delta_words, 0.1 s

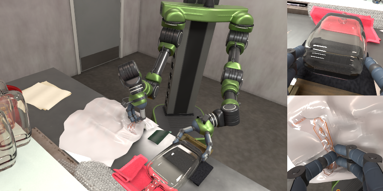R 8 626 746, -4 100 -2, -71 -1 70, 0, tips 0 -6 141, 12 7 145, -12 7 144. L 222 598 559, -55 35 -76, -81 0 59, 103, tips 0 60 146, 12 -59 147, -12 -60 147. Camera 1403, 4 55 84, 100 -7 0

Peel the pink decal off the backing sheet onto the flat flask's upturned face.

R up 6 tipaway 0t500504499i500496499m500496499 L down 1 tipaway 0 close 15t500491501i500506502m500510502
